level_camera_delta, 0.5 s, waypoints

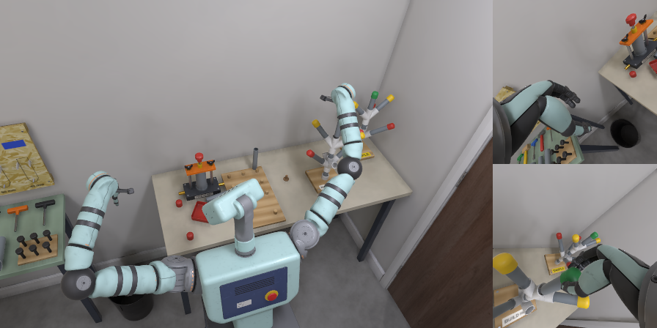R 449 997 1266, 0 100 2, 60 -1 80, 23, tips 13 22 105, 20 57 105, 5 59 105. L -433 1055 835, 0 100 0, 31 0 -95, 40, tips 12 -13 105, 20 -66 106, 5 -65 105. Base. Camera 1417, 2 72 69, 100 -3 0

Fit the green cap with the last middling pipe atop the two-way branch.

R498511500502500501484t500514497i499494499m500492498 L500500500500500500501t500500500i500499500m500500500 B500500500
